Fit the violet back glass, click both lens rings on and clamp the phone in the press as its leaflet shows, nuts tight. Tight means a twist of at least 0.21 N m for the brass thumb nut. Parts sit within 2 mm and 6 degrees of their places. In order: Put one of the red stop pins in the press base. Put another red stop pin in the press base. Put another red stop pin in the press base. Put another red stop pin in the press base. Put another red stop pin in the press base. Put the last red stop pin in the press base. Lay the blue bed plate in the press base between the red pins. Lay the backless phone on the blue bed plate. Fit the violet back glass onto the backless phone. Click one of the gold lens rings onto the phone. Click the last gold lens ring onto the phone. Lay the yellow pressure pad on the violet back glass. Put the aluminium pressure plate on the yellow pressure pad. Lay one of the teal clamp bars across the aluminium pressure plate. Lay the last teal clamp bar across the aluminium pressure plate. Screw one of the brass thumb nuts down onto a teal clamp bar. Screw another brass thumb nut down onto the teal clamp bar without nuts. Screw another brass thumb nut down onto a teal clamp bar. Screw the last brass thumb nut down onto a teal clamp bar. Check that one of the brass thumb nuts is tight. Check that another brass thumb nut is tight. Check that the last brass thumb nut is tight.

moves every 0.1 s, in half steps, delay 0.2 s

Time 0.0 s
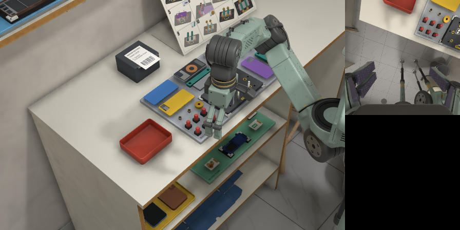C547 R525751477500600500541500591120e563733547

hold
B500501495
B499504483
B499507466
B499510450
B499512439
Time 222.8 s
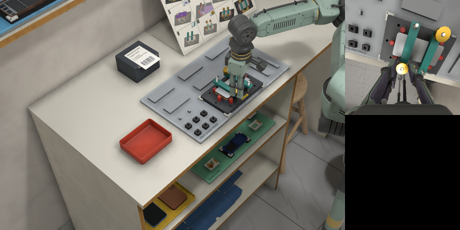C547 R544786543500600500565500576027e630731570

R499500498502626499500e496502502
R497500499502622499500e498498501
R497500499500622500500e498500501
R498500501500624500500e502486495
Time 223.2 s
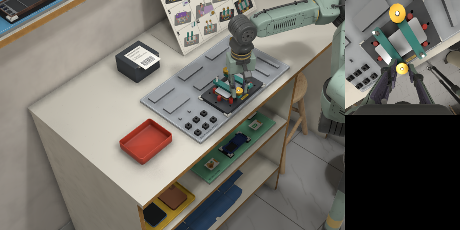C547 R544786543500600500600500497027e630731570

R498500501501618502500
R498500501501574502500
hold
R498500501500506500500
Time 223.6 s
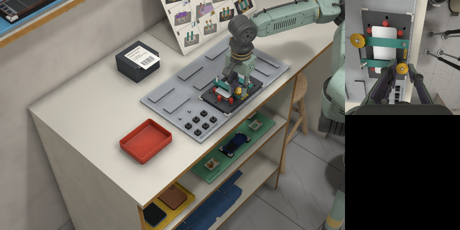C547 R544786543500600499565499424027e631727568

hold
R500500500
hold
hold
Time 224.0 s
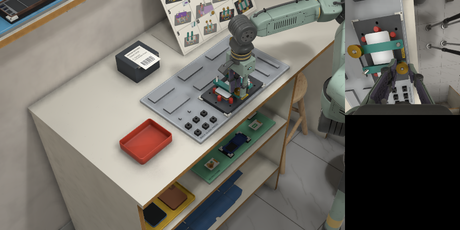C547 R544786543500600499560499420027e631726568

hold
R498500501500450500510
R498500501500400500508
R498500501500376500500e487558525
R500500500500374500500
R500500500500378500500e488546516
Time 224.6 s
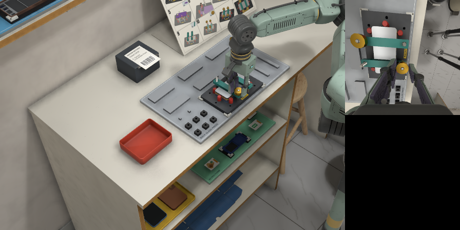C547 R543786543500600500589500455035e629735571

R500500500500374500500e494520507
R500500500500374500500e497510503
R500500500500376500500e500500500
R500500500500376500500e499496498
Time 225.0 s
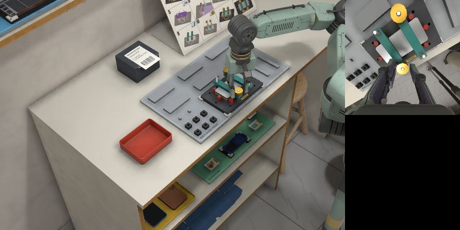C547 R543786543500600500591500542036e627741573

R501500502502374499500e499496498
R500500500500374500500e499494498
R498500501500378500500e496504502
R500500500500376500500e500500500
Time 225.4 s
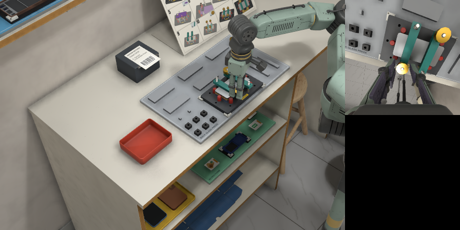C547 R544786543500600500534500594036e627741573

R499500498500374500500e496508502
R500500500500376500500e499496498
R500500500500374500500e502498499
R500500500500378500500e499496498
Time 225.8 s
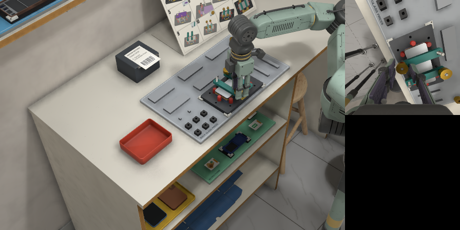C547 R543786543500600500439500579036e627741573

R499500498500374500500e496506502
R500500500500376500500e498504501
R500500500500376500500e499496498
R500500500500378500500e500500500
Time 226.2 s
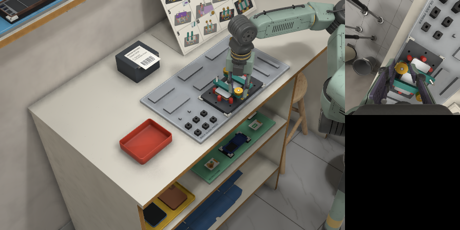C547 R543786543500600500400500502036e627741573

R500500500500374500500e501492497
R500500500500374500500e496506502
R502500499500390500486e501494497
R500500500500476500500e510466489
